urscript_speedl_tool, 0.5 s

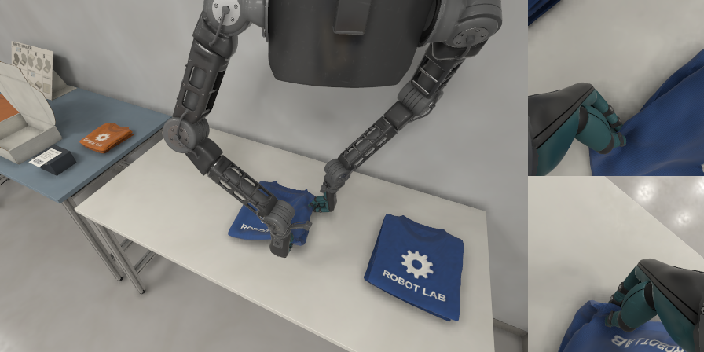R 88 875 587, 32 69 64, -30 72 -63, 4, tips 14 30 126, 22 49 125, 5 49 126, -13 49 122. L 200 926 790, -63 71 30, -64 -70 32, 1, tips 16 -35 125, 21 -51 125, 4 -51 125, -13 -52 122. Base. Camera 1745, 0 69 73, 100 0 0

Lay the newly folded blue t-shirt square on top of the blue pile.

speedl(in_tool([0.000, 0.000, 0.000, 0.00, 0.00, 0.00]), a=5) # right
rq_move(255) # right
set_thumb([0.000, 0.000, 0.000]) # right
set_index([0.000, 0.000, 0.000]) # right
set_middle([0.000, 0.000, 0.000]) # right
set_ring([0.000, 0.000, 0.000]) # right
speedl(in_tool([-0.001, 0.015, 0.001, 0.00, 0.00, 0.00]), a=5) # left
rq_move(87) # left
set_thumb([-0.003, 0.077, 0.010]) # left
set_index([0.000, -0.072, -0.002]) # left
set_middle([0.004, -0.069, -0.002]) # left
set_ring([0.004, -0.048, -0.005]) # left
set_base([0.000, 0.000, 0.000])
